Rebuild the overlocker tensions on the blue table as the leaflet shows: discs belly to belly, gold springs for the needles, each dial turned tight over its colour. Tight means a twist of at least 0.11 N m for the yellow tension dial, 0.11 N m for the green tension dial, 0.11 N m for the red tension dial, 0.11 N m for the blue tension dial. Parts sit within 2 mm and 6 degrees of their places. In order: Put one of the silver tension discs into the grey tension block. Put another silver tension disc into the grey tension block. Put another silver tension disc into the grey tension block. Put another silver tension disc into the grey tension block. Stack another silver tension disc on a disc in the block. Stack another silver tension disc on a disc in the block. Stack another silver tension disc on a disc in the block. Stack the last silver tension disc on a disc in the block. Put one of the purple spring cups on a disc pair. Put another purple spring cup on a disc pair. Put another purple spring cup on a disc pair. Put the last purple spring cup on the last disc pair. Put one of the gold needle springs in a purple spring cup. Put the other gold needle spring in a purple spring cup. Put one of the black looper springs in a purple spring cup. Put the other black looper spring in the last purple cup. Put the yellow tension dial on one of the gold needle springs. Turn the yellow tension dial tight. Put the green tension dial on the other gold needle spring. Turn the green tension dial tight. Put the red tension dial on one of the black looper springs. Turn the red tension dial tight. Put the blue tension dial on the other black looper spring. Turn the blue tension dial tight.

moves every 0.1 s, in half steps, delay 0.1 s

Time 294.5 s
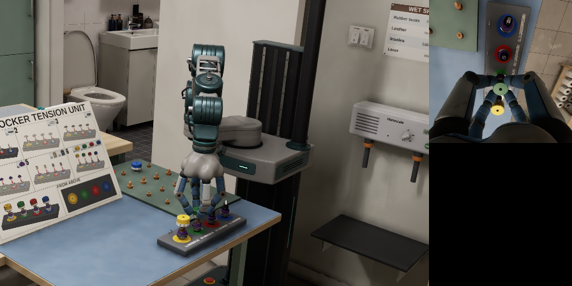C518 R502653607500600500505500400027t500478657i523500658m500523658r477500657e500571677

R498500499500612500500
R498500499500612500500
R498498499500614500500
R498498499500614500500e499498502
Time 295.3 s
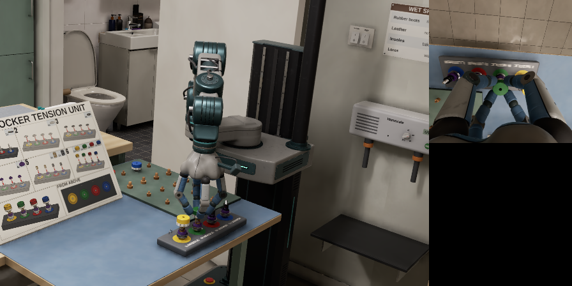C518 R502653607500600500400500500027t500478657i522500658m500523658r477500658e501568676

R497498500500612500500e499498502
R497498500500612500500
R497498500500612500500
R500498500500610500500
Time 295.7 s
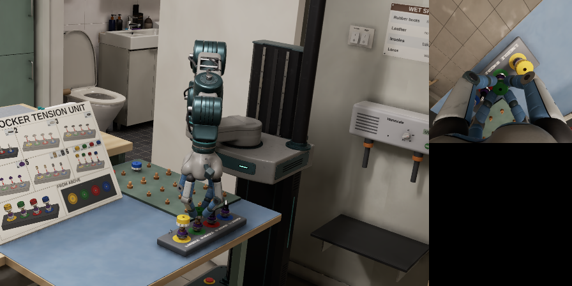C518 R502653607500600500431500573027t500478657i522500658m500523658r477500658e501568676

R500498500499592502500
R500498500499570502500
R500498500500540500500
hold
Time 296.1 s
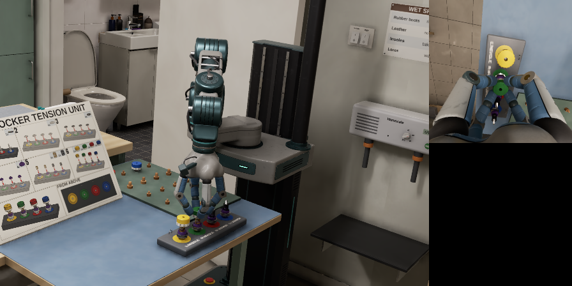C518 R502653607500600500477500597027t500478657i522500658m500523658r477500658e502566676

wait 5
R500496500
hold
hold
Rt500503499i495500498m500495498r505500498
Rt500499500i499500500m500499500r499500500
Rt500498500i502500500m500502500r498500500
Rt500496500i504500500m500504500r496500500
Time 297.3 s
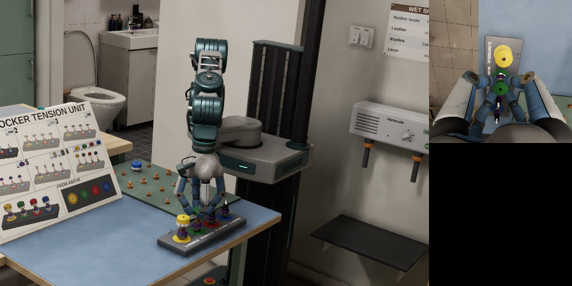C518 R502653607500600500477500597029t500477657i523500658m500524658r475500658e502566676

Rt500496500i504500500m500504500r496500500
Rt500497500i503500500
Ri503500499m500502499
Rt500499500
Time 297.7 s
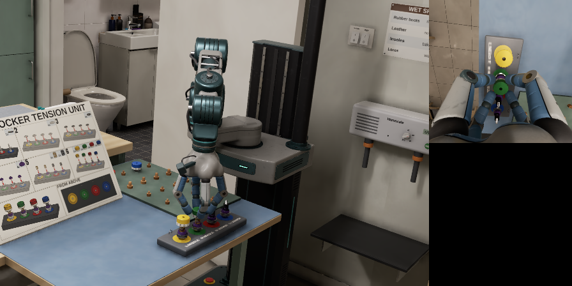C518 R502653607500600500477500597037t500473657i527500658m500528658r471500658e502566676

R499500502500486500500m500500499
R499500502500464500500r500500499
R500500500500436500500e496510502
R500500500500408500500
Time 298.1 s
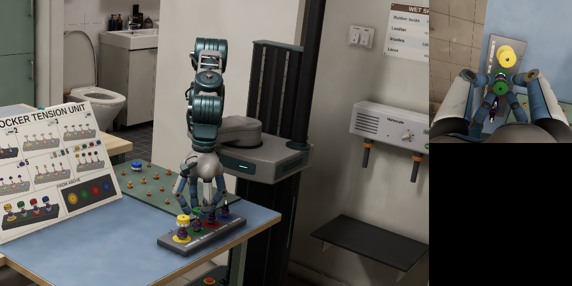C518 R502653607500600500454500589038t500472657i529500657m500529657r471500657e502567676

R500500500500392500500
R500500500500388500500
R500500500500388500500
R500500500500388500500
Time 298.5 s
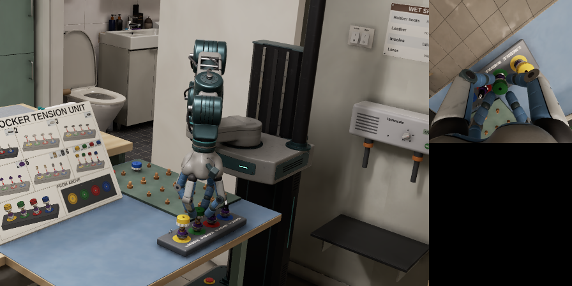C518 R502653607500600500404500529038t500472657i529500657m500529657r471500657e501568676

R500500500500388500500e496510505
R500500500500388500500
R499500502500390500500
R500500500500390500500
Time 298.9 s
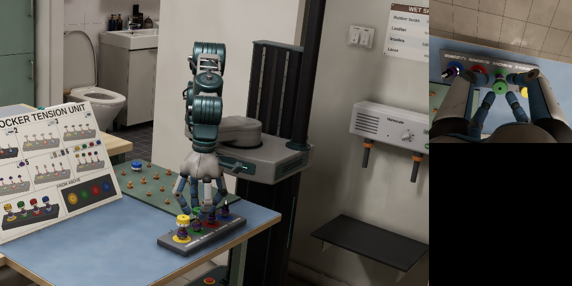C518 R502653607500600500413500451038t500472657i529500657m500529657r471500657e501569677

R500500500500388500500
R500500500500388500500
R500500500500388500500e496510502
R500500500500388500500
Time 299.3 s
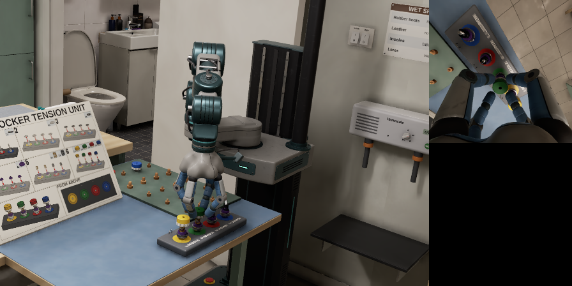C518 R502653607500600500475500403038t500472657i529500657m500529657r471500657e500570677

R499500502500388500500
R500500500500388500500
R501500498500388500500
R500500500500388500500
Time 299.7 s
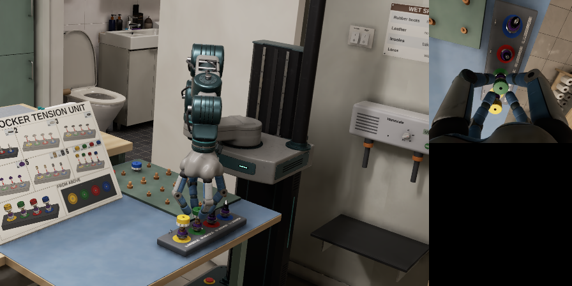C518 R502653607501600500553500415038t500472657i529500657m500529657r471500657e500571677

R500500500500388500500e498510503
R500500500500388500500
R500500500499388502500
R500500500499388502500
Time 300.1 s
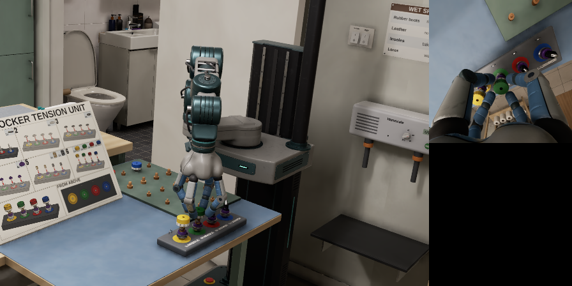C518 R501653607501600500598499480038t500472657i529500657m500529657r471500657e499572678

R502498501500388500500
R500498500500390500500
R500500500500388500500e499510502
R500500500499388502500
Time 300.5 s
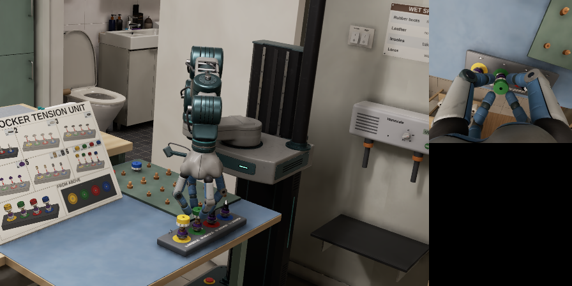C518 R502653607500600500582500557038t500472657i529500657m500529657r471500657e499573678

R499500502500400500500
R500500500500418500500
R500500500500446500500
R500500500500476500500
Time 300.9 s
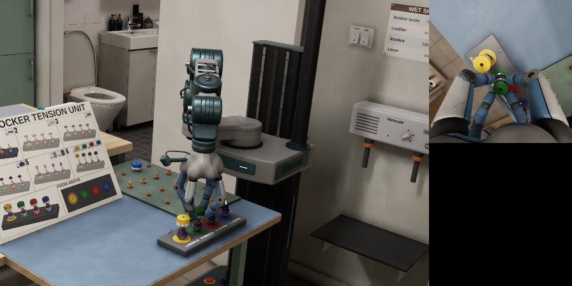C518 R502653607500600500536500593038t500472657i529500657m500529657r471500657e499574678

R500498500500494500500
R500500500
hold
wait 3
R500502500
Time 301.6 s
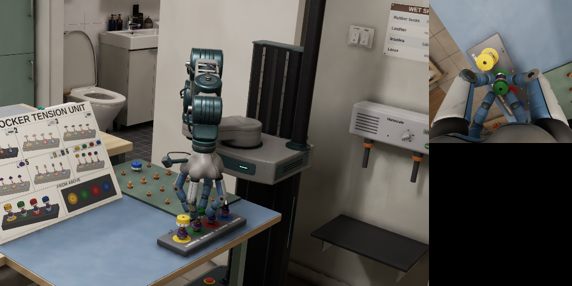C518 R502653607500600500533500594038t500472657i529500657m500529657r471500657e499574678

hold
hold
hold
Rt500504500i496500500m500495500r504500500
hold
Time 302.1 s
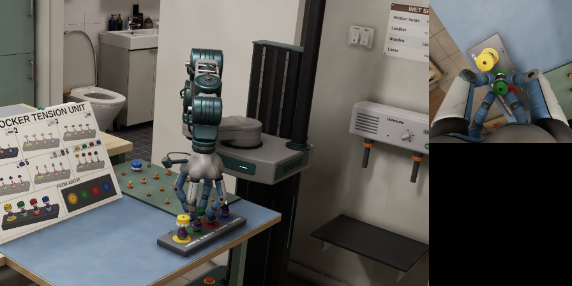C518 R502653607500600500534500594036t500473657i528500657m500528657r472500657e499574678

Rt500504500r504500500
Rt500504500i496500500m500495500r504500500
Rt500504500i496500500m500500499r504500500
Rt500499500r502500500
Rt500502499i498500499m500495498r503500499
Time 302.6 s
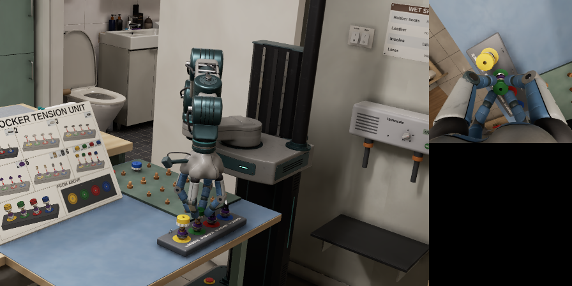C518 R502653607500600500534500594030t500476658i524500658m500526657r476500658e499574678

R499502502t500505498i494500497m500490497r507500497
R500502500500504500500t500507497i492500496m500488496r509500496
R500500500500524500500r509500496
R500500500500550500500m500490496
R500500500500580500500t500505498e499502502
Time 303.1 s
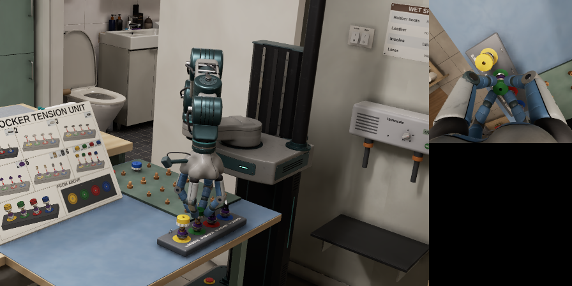C518 R502653607500600500544500590027t500478657i523500657m500523657r477500657e499573678

R500500500500602500500
R500500500500610500500
R500500500500612500500
R500500500500612500500
